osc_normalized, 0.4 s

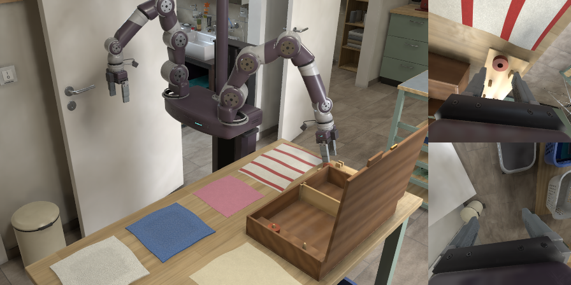R 326 -252 235, 0 0 -100, 0 100 0, 94. L -143 543 70, -5 26 -97, -99 -16 1, 56. Base. Camera 1258 1303 953, -62 -63 -47, -72 70 0

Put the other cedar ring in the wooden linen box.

[0.000, 0.000, 0.000, 0.000, 0.000, 0.000, -1.00, 0.005, -0.001, -0.065, -0.003, -0.002, 0.000, -0.14, 0.000, 0.000, 0.000]
